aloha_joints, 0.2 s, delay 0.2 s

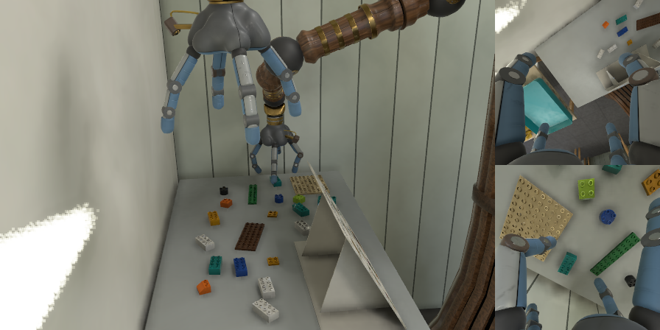R joints 7 74 118 95 111 64 92, 407 -686 83, -1 0 -100, 92 -39 -1, 113, tips 0 -66 179, 146 0 157, 0 66 179, -146 0 158. L joints 32 98 -83 82 97 -98 141, 773 151 551, 0 0 -100, 0 -100 0, 195, tips 0 110 179, 110 0 179, 0 -110 179, -110 0 179. Torso joints 486. Camera 964 912 769, -25 -90 -37, -96 28 -5
[0.563, 1.714, -1.444, 1.430, 1.694, -1.714, 2.456, 1.00, 0.000, 0.110, 0.179, 0.110, 0.000, 0.179, 0.000, -0.110, 0.179, -0.110, 0.000, 0.179, 0.122, 1.287, 2.067, 1.655, 1.929, 1.122, 1.614, 0.58, 0.000, -0.066, 0.179, 0.146, 0.000, 0.157, 0.000, 0.066, 0.179, -0.146, 0.000, 0.158, 0.486]

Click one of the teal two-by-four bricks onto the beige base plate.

[0.563, 1.714, -1.444, 1.429, 1.694, -1.714, 2.456, 1.00, 0.000, 0.110, 0.179, 0.110, 0.000, 0.179, 0.000, -0.110, 0.179, -0.110, 0.000, 0.179, 0.182, 1.319, 2.079, 1.615, 1.876, 1.094, 1.922, 0.58, 0.000, -0.067, 0.179, 0.146, 0.000, 0.157, 0.000, 0.067, 0.179, -0.146, 0.000, 0.158, 0.486]
